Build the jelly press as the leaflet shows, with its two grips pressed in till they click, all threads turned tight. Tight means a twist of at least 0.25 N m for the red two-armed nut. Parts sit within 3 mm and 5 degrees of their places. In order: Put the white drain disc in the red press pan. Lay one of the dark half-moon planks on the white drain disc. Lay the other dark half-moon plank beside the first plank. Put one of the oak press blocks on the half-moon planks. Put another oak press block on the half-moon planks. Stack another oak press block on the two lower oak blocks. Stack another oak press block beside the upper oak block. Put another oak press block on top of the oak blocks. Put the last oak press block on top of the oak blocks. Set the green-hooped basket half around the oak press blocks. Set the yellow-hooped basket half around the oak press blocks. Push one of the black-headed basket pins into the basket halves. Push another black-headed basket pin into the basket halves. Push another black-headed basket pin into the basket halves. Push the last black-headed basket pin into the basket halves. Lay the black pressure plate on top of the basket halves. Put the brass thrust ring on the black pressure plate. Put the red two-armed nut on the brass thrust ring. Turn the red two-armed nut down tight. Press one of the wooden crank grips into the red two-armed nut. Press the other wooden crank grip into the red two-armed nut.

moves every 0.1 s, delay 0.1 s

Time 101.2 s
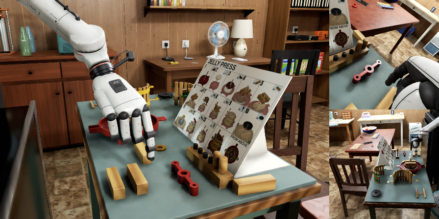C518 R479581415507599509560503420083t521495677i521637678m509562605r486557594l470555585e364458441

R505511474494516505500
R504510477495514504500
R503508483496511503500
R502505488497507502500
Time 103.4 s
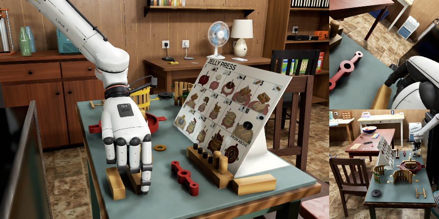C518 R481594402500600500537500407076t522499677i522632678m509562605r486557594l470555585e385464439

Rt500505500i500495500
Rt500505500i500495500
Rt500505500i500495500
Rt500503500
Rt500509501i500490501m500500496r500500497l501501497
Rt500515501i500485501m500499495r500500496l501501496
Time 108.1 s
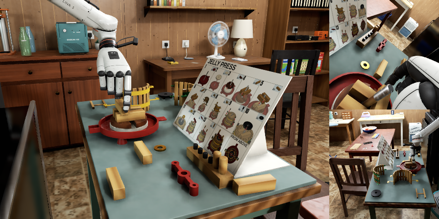C518 R461571483499600500538500407068t521506677i522625678m509564589r485560580l469560572e370460456

R500499499t501500500i500499500
R500498499t500499500i500501500
R500497500t499499500i500502500
R499491500t499498500i500502500
R499485498t500498500i500503500
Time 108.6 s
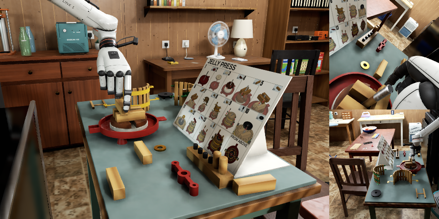C518 R461571483499600500538500407071t522503677i521627678m509564589r485560580l469560572e370460456

R495482491499501502500t500492500i500509500m500498506r500499502l501498504
R491483481497500506500i500509500m500497510r500497509l500498504
R488486470496500510500m500498512l501497508
R487491460495500513500m500500509r500499505l501499504
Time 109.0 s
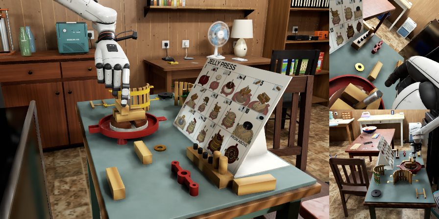C518 R459564480496600498538500407081t521496676i521636678m509562594r485559583l469558575e367459453

R494498455494500515500m500501506r500500503
R504503454493500516500m500500504r500500503l500500502
R518510458493501516500
R528516461493501515500r500500503l500500502
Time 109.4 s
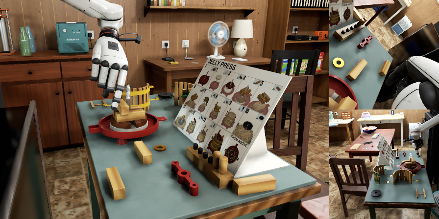C518 R455562461475596491538501407083t521495676i521638678m509562604r486557590l469557579e369459451

R536521467494500514500m500500501r500500503l501500502
R539522472494499512500l501500502
R541523476495499510500l501500502
R540523480496500508500l501499502
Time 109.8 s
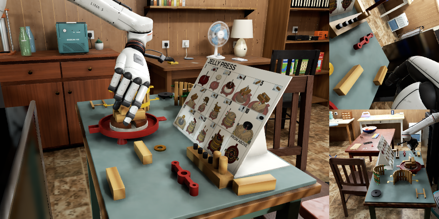C518 R469570446455588483537501407083t521495676i521638678m509562605r486557593l469556582e392468456

R532524485496500506500
R522524490497499504500
R511521494
R504517497
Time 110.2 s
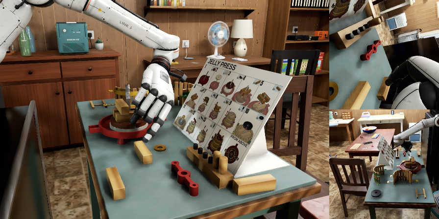C518 R482579439445581479537501407083t521495676i521638678m509562606r486557594l470556584e410481458

R501509500
hold
R499500500
hold
